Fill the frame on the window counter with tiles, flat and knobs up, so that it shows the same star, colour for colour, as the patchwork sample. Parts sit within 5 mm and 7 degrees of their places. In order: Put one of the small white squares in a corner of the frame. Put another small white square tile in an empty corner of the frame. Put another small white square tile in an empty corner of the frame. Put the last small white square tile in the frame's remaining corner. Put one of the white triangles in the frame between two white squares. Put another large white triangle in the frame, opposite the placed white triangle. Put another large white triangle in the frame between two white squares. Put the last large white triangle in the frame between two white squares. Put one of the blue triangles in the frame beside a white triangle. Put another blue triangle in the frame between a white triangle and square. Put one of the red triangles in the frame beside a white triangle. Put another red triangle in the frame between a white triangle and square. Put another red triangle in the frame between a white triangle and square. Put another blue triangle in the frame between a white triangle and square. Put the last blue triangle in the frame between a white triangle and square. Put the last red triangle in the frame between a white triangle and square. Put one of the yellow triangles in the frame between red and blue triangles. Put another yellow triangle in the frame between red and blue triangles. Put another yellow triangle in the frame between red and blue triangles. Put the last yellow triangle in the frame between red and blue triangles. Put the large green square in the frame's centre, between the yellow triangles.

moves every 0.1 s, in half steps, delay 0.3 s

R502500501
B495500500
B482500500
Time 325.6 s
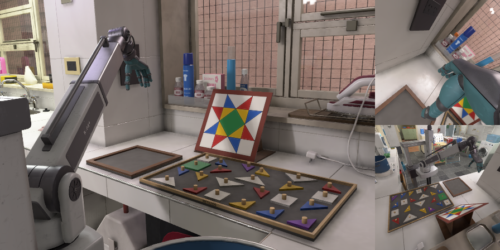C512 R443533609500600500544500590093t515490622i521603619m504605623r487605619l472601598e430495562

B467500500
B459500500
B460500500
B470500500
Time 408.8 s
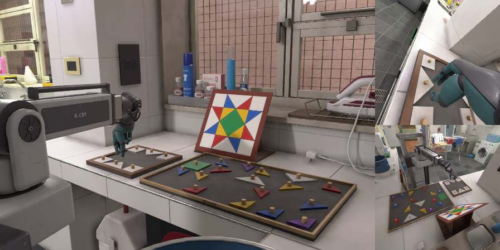C512 R435591560502600499459501591022t514529622i524566623m506566623r491531578l482532570e440539513

R578502478500538500500
R578502478501536498500
R579500476501536498500
R579500476501536498500
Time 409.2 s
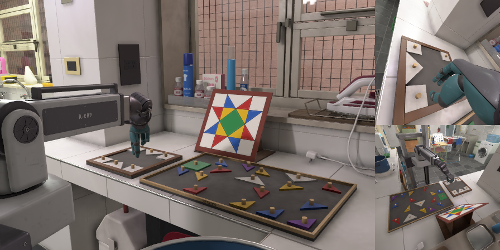C512 R452591555501600499486501599022t514529622i524566623m506566623r491531578l482532570e448539507

R579500476501536498500
R577502476501536498500
R577502474498536499500
R577500474498536499500
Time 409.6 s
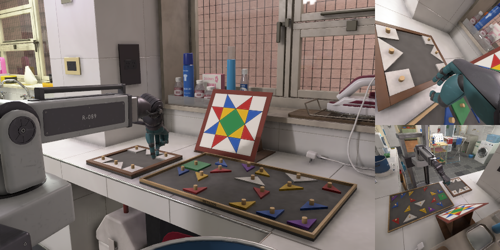C512 R469591550501600500514500599022t514529622i524566623m506566623r491531578l482532570e455539502

R577500474501536498500
R578502472501536498500
R576502471499536497500
R575500473498536499500
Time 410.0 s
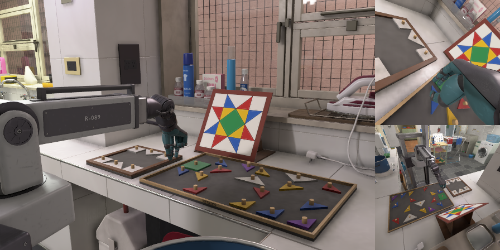C512 R486591544500600500541500591022t514529622i524566623m506566623r491531578l482532570e463539498

R576500471500536500500
R576502471501536498500
R575502469499536497500
R575500469498536499500
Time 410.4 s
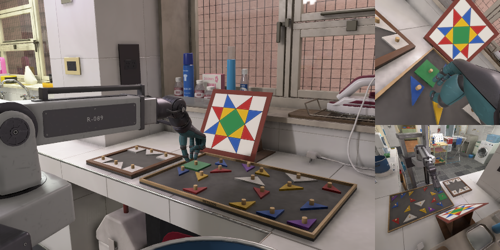C512 R502591538500600500564500577022t514529622i524566623m506566623r491531578l482532570e472539496

R575500469498536499500
R575500469499536497500
R575500467501536498500
R573502466500536500500
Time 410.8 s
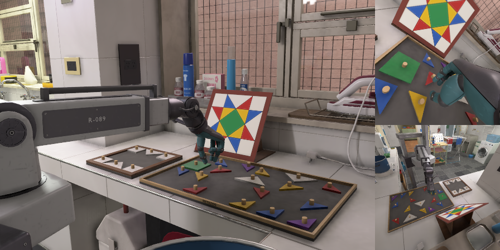C512 R519591530499600500583500556022t514529622i524566623m506566623r491531578l482532570e482539495

R573506466498538499500
R571512468499536497500
R561516473499530497500
R549520478498526499500
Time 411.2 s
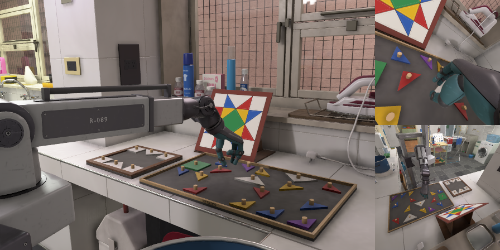C512 R535591523499600501595501532022t514529622i524566623m506566623r491531578l482532570e493540495

R534518484498518499500
R522512490500510500500
R509506497500506500500
hold
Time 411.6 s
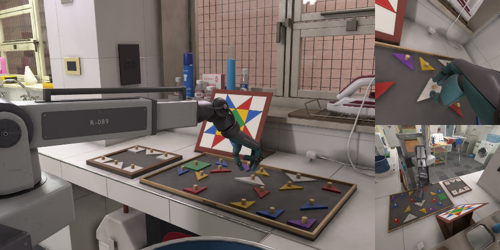C512 R548595517500600500600500510022t514529622i524566623m506566623r491531578l482532570e501543496

hold
R501502498
R501506496
R501512496
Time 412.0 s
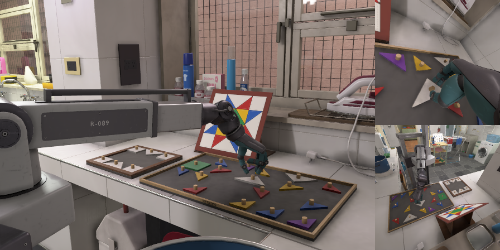C512 R549596516500600500600500506022t514529622i524566623m506566623r491531578l482532570e502543496

R502516501t501502500i500498500m500498500
R501518503t501505500i500494499m500494500
R500516500
R500508500t500505500i500496499m500494500
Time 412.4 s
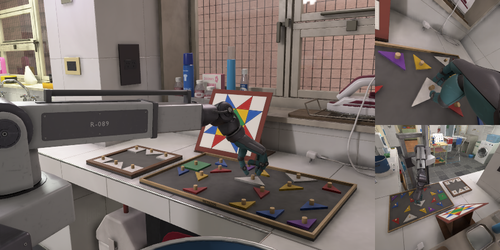C512 R550598515500600500600500506022t514529622i524566623m506566623r491531578l482532570e502545495

Rt500504500m500494500
Rt500504500m500494500
Rt500504500m500494500
Rt500499499m500499499
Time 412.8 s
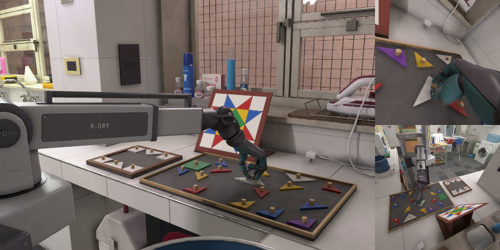C512 R550600515500600500600500506009t515535622i524560622m506559623r491531578l482532570e502547495

Rt500502499i500504501m500498499
Rt500507497i499501500m500497498r500499497l501500498
Rt500506499i499501500r500499496l501499497
Rt500504499r500499496l501499496
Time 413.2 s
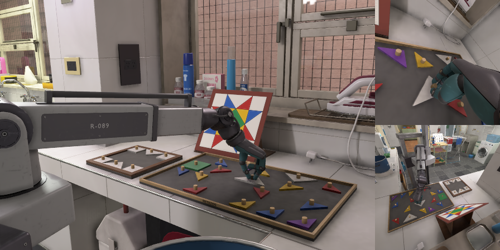C512 R550600515500600500600500506007t515536622i524560622m506554623r491531578l482532570e502547495

Ri500498500r500499496l501500497
R501498503r500499496l501500497
R501484503r500499496
R499466502r500500497
